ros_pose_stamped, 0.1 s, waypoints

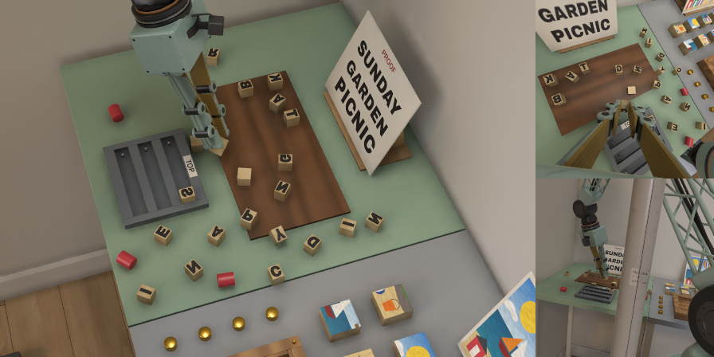R 637 422 88, 19 -31 -93, -58 -80 15, 19. Camera 397 -495 1274, 20 55 -81, 94 -33 1
pose: {position: {x: 0.6366, y: 0.4223, z: 0.0881}, orientation: {x: 0.938, y: -0.291, z: 0.141, w: 0.122}}
gripper: {position: 0.0186}

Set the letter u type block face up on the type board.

pose: {position: {x: 0.6555, y: 0.4157, z: 0.0831}, orientation: {x: 0.917, y: -0.393, z: -0.057, w: 0.037}}
gripper: {position: 0.0089}
